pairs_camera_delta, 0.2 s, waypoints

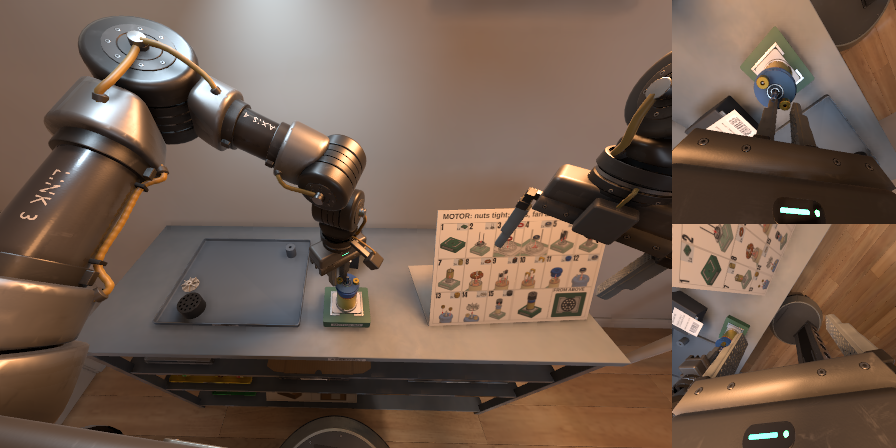R 299 51 312, 0 74 68, 70 48 -53, 110. L 5 124 522, 0 74 67, -83 37 -41, 19. Base. Camera 588, 0 -74 -67

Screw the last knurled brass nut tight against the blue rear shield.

R: position x=+0 y=+0 z=+0 | L: position x=-2 y=+1 z=-1 rotation rx=+0.0 ry=-21.4 rz=-19.6 grip=+10
